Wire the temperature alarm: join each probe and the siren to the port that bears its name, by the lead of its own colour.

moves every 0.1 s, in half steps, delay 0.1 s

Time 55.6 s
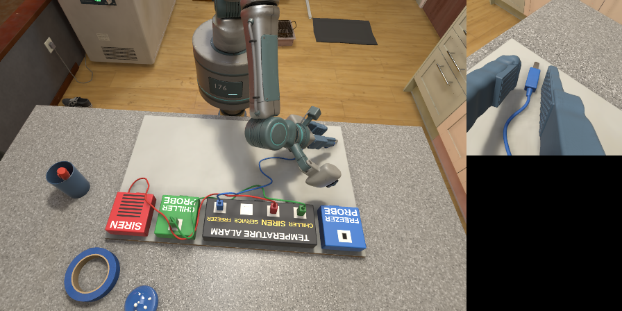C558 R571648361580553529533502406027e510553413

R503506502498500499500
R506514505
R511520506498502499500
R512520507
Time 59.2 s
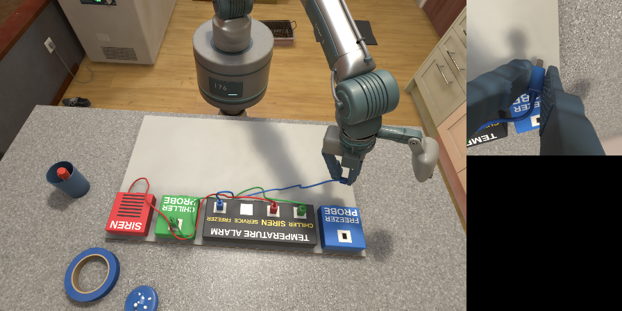C558 R571638324524597490586474457015e525552418

R495504432460474525500
R495506432462476526500
R495508435462476526500
R496508443464478523500
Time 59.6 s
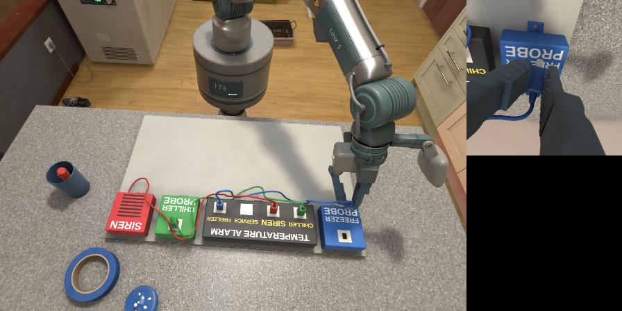C558 R570638309510594467596482480015e529556416

R494504452468480521500
R495504458478486515500
R496504463487492507500
R495502478
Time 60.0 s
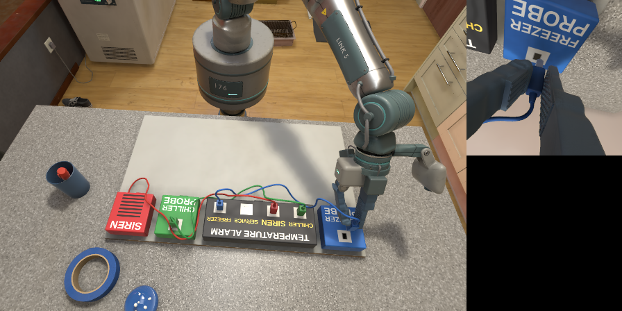C558 R569640296502585448600496497015e532559415

R495498493497500500500
hold
hold
hold
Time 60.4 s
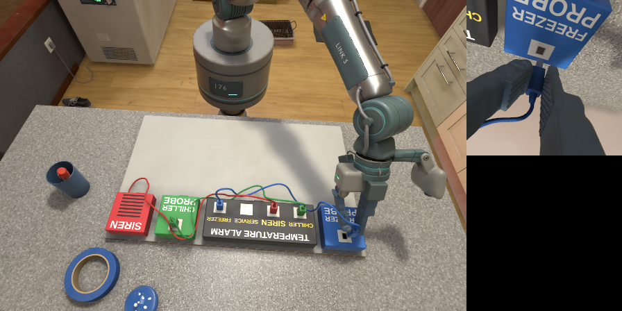C558 R569641294502584446600496498015e532561413

hold
hold
R496496505
hold
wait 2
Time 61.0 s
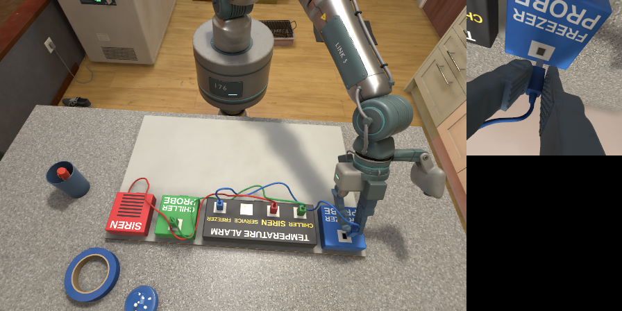C558 R569641294502584446600496498015e532561414

R499498502
R499506504
R499514507502500501500
R498518506
R500516503
